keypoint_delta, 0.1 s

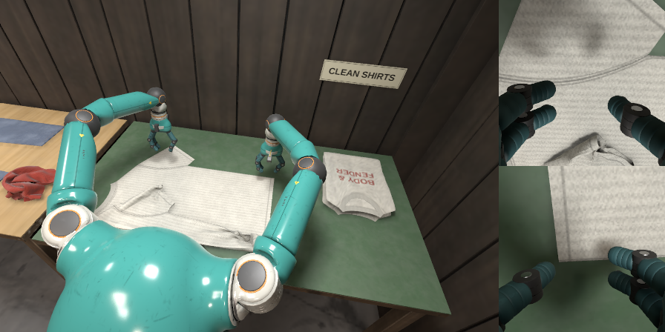R 123 773 796, -1 100 -1, -99 -1 15, 44, tips 0 -31 145, 12 30 147, -12 30 147. L -342 745 878, -2 99 -13, 99 0 -16, 44, tips 0 31 145, 12 -30 147, -12 -30 146. Base. Camera 1652, 3 69 72, 100 -5 0

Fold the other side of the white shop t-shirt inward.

R499505502492500500507500498t500503500i500498500m500498500 L503507510494499503507501510t500498500i500502500m500502500 B500500500
